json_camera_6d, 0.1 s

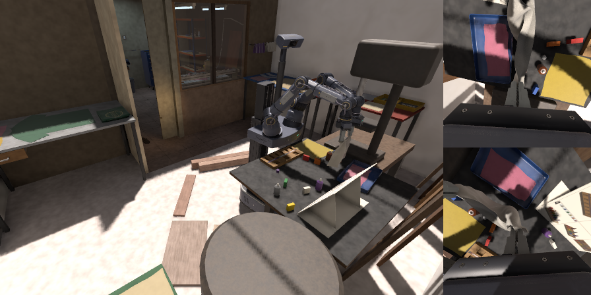R 762 -57 1416, 6 90 44, -13 44 -89, 2. L 874 -91 1518, 7 89 44, -67 -29 68, 2. Base. Camera 1759, 0 -86 -51
{"right": {"position": [0.762, -0.057, 1.416], "rotation": [0.990, 0.005, -0.144, -0.131, 0.441, -0.888], "gripper": 0.002}, "left": {"position": [0.874, -0.091, 1.518], "rotation": [-0.736, 0.344, -0.583, -0.674, -0.285, 0.682], "gripper": 0.002}, "base": [0.000, 0.000, 0.000]}

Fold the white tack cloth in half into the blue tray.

{"right": {"position": [0.787, -0.060, 1.426], "rotation": [0.997, -0.071, -0.028, 0.004, 0.423, -0.906], "gripper": 0.005}, "left": {"position": [0.899, -0.095, 1.526], "rotation": [-0.735, 0.346, -0.583, -0.673, -0.269, 0.689], "gripper": 0.000}, "base": [0.000, 0.000, 0.000]}
